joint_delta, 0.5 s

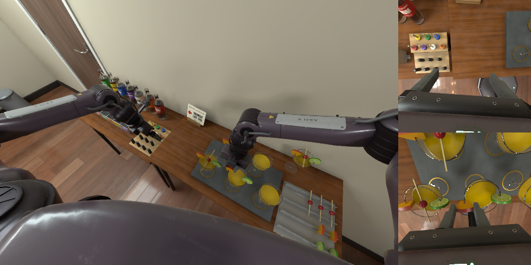R joints 87 22 -113 99 -66 -1 3, 404 -60 200, -8 2 -100, -30 -95 0, 37. L joints 64 77 -81 106 -58 -10 89, 473 343 242, 27 -13 -96, -43 -90 0, 110. Torso joints 940. Base. Camera 127 19 821, 56 13 -81, 23 -97 0

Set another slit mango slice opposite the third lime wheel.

R489498493492511488493515 B500500500
